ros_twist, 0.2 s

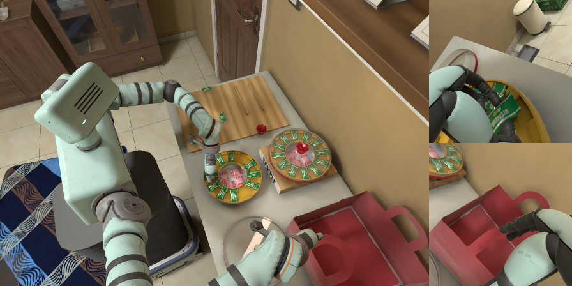R 448 -485 258, 0 0 -100, 100 0 0, 81, tips 13 -10 103, 18 89 104, 3 90 105. L 361 -112 54, 0 0 -100, 39 92 0, 13, tips 14 -21 91, 14 -56 92, 5 -38 54. Base. Camera 229 -534 955, 20 51 -84, 90 -43 -5

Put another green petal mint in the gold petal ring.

right_twist: {linear: {x: 0.000, y: 0.000, z: 0.000}, angular: {x: 0.00, y: 0.00, z: 0.00}}
right_gripper: {position: 0.081}
right_thumb: {thumb_x: 0.000, thumb_y: 0.000, thumb_z: 0.000}
right_index: {index_x: 0.000, index_y: 0.000, index_z: 0.000}
right_middle: {middle_x: 0.000, middle_y: 0.000, middle_z: 0.000}
left_twist: {linear: {x: 0.002, y: 0.009, z: -0.039}, angular: {x: 0.01, y: 0.02, z: 0.04}}
left_gripper: {position: 0.000}
left_thumb: {thumb_x: 0.000, thumb_y: 0.000, thumb_z: 0.000}
left_index: {index_x: -0.002, index_y: -0.005, index_z: 0.002}
left_middle: {middle_x: 0.000, middle_y: 0.000, middle_z: 0.000}
cmd_vel: {linear: {x: 0.000, y: 0.000}, angular: {z: 0.00}}
